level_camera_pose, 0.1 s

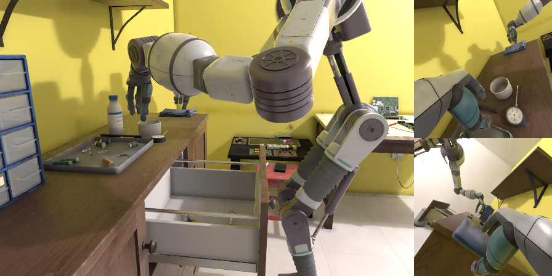R -140 266 1658, -11 75 -65, -15 -66 -74, 79, tips 21 8 153, 30 107 155, 6 108 154. L -231 188 1049, -9 99 14, 50 17 -85, 44, tips 21 -26 153, 30 -90 154, 6 -90 154. Camera 520, 0 26 97, 100 1 0
R465566665489575435485434426079t500500500i500500500m500500500 L442547512491599514550517415044t500500500i500500500m500500500

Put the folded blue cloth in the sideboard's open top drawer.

R465572659489571430487429430079 Lt500501500i500499500m500500501
